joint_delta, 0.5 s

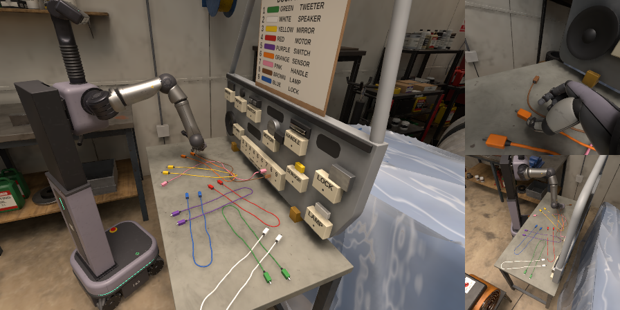R joints 111 20 -30 97 -78 68 77, 458 -287 46, 0 64 -77, 100 -1 -1, 16, tips 13 19 104, 13 60 105, 5 36 62, -9 33 55. Torso joints 808. Base. Camera -353 -1199 673, 69 54 -48, 63 -77 3

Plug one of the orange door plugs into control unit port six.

R479507512482510496494499t500501500i500500500m500500500r500500500 B500500500
